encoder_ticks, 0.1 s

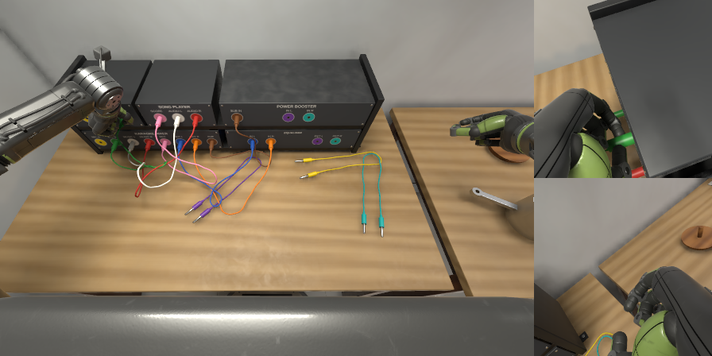R joints 73 98 -83 120 -128 38 -62, 460 -429 263, 54 52 -67, 56 -81 -18, 14, tips 17 27 106, 17 68 108, 6 44 74, -10 40 66, -22 39 59. L joints 67 56 -74 87 43 -85 135, 570 414 161, 41 -15 -90, 3 -98 18, 0, tips 14 -38 104, 18 -58 108, 7 -45 62, -10 -43 56, -22 -42 51. Torso joints 446. Base. Head 0 58. Camera 84 -1 641, 53 0 -85, 0 -100 0
2873,3166,1099,3409,589,2482,1339,14,17,27,106,17,68,108,6,44,74,-10,40,66,-22,39,59,2810,2682,1200,3041,2538,1084,3584,0,14,-38,104,18,-58,108,7,-45,62,-10,-43,56,-22,-42,51,446,0,0,2048,2049,2711

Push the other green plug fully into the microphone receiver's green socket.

2873,3161,1099,3405,590,2484,1338,14,17,26,106,17,68,108,6,44,74,-10,40,66,-22,40,58,2816,2667,1202,3017,2535,1094,3572,0,21,-63,85,27,-26,81,7,-45,62,-10,-43,55,-22,-42,51,446,0,0,2048,2049,2711
